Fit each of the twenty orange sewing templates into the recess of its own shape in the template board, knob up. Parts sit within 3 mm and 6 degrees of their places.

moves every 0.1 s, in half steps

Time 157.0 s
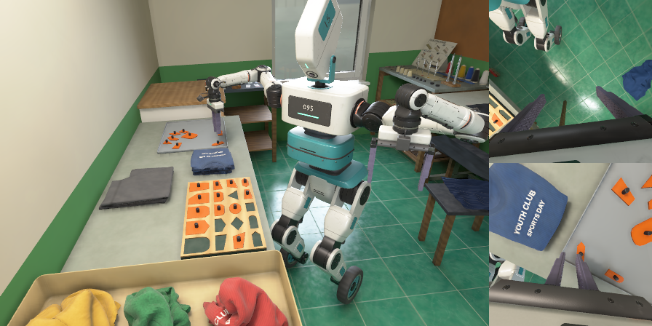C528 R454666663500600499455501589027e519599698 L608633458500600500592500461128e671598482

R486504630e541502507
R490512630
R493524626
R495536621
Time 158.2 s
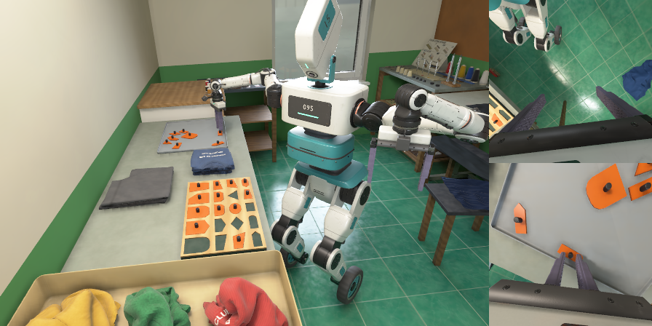C528 R452680709500600500454500589027e527604700 L608633458500600500592500461128e671598482

hold
R498508501
R498518501
R498522501
R498520501
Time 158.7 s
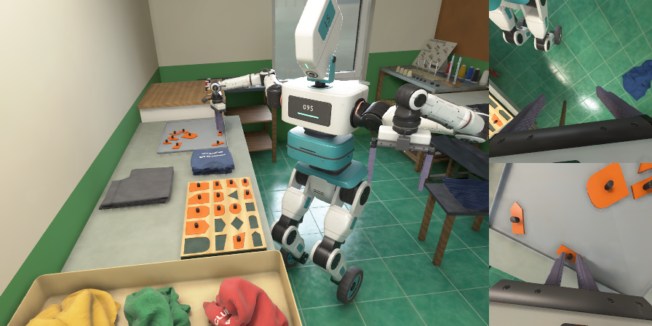C528 R452683709500600500454500589027e526604700 L608633458500600500592500461128e671598482

R500516500
R500510500500500500480
hold
R500502500
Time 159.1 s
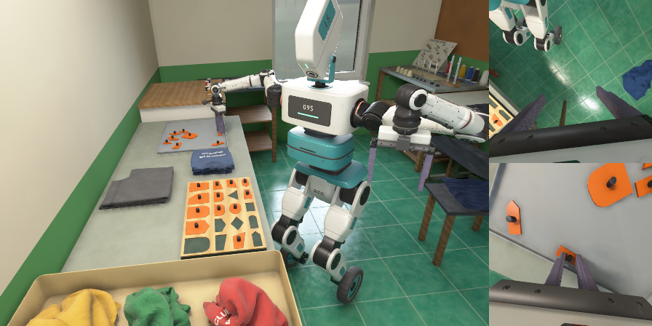C528 R452686709500600500454500589027e526605700 L608633458500600500592500461128e671598482

hold
hold
hold
R500498500
R500488500
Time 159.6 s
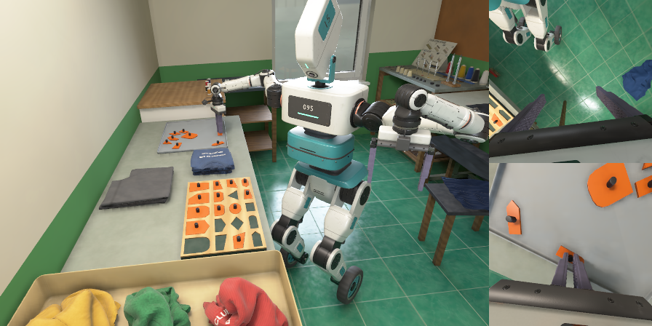C528 R452686709500600500454500589013e526605700 L608633458500600500592500461128e671598482

R501474497e504494500
R502456486e509490500
R503440470e511480499
R506434439e511478499
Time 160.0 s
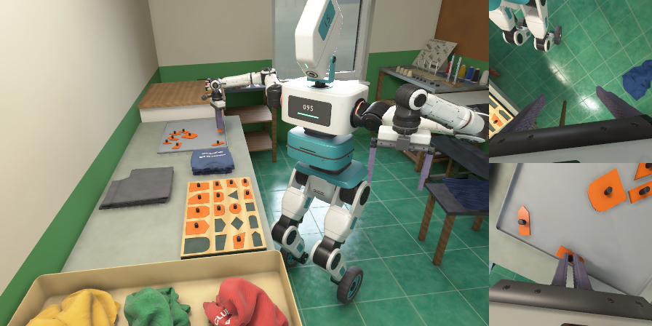C528 R452677706499600500454499589013e527602700 L608633458500600500592500461128e671598482

R509434413
R511446392
R514462379
R514480375497498499500e486494498
